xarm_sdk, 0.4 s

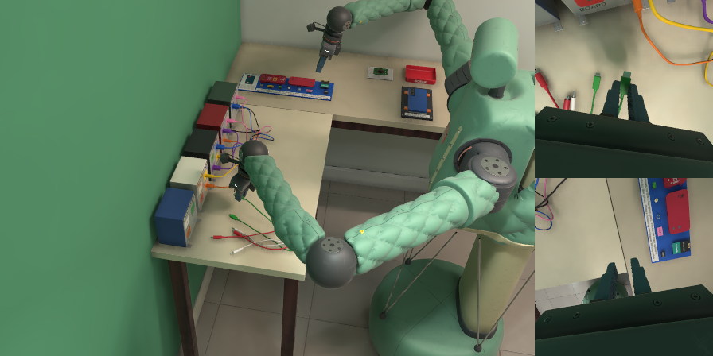R 590 -422 201, 26 0 -97, -2 -100 0, 23. L 779 164 59, 23 -11 -97, -46 -89 0, 14. Base. Camera 492 1459 1366, 11 -72 -68, -99 -16 1
right.set_servo_cartesian([589.7, -422.4, 200.9, -179.8, -15.2, -1.5])
right.set_gripper_position(177)
left.set_servo_cartesian([778.5, 164.4, 58.8, -179.8, -14.9, -27.3])
left.set_gripper_position(106)
base.move(0.0, 0.0, 0.0)

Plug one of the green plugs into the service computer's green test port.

right.set_servo_cartesian([590.1, -423.1, 200.3, -179.8, -15.2, -1.5])
left.set_servo_cartesian([806.5, 97.1, 104.0, -180.0, -15.1, -15.6])
left.set_gripper_position(3)
base.move(0.1, 0.0, 0.0)
